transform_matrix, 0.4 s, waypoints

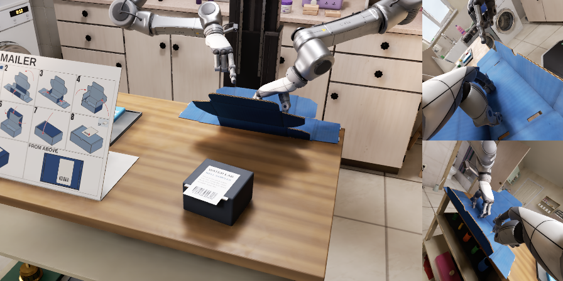R 405 17 879, 27 15 -95, 83 47 31, 0, tips 28 88 98, 24 117 133, 5 44 69, -10 43 72. L 538 185 820, 13 -2 -99, 4 100 -2, 56, tips 13 -15 134, 25 -86 136, 7 -87 135, -11 -43 71. Base. Camera 1655 338 1410, -82 -24 -51, -29 96 1
right matrix: -0.491 0.827 0.274 0.405 0.871 0.466 0.154 0.017 -0.001 0.314 -0.949 0.879; gripper: 0.000; thumb: 0.028 0.088 0.098; index: 0.024 0.117 0.133; middle: 0.005 0.044 0.069; ring: -0.010 0.043 0.072
left matrix: -0.991 0.037 0.130 0.538 0.035 0.999 -0.024 0.185 -0.131 -0.019 -0.991 0.820; gripper: 0.056; thumb: 0.013 -0.015 0.134; index: 0.025 -0.086 0.136; middle: 0.007 -0.087 0.135; ring: -0.011 -0.043 0.071
base: 0.000 0.000 0.000

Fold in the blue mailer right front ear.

right matrix: -0.506 0.802 0.318 0.345 0.863 0.470 0.187 -0.024 0.000 0.369 -0.929 0.840; thumb: 0.028 0.091 0.094; index: 0.025 0.115 0.134; middle: 0.006 0.043 0.070; ring: -0.011 0.043 0.072
left matrix: -0.991 0.034 0.132 0.537 0.034 0.999 -0.004 0.185 -0.132 0.000 -0.991 0.811; gripper: 0.061; index: 0.026 -0.098 0.136
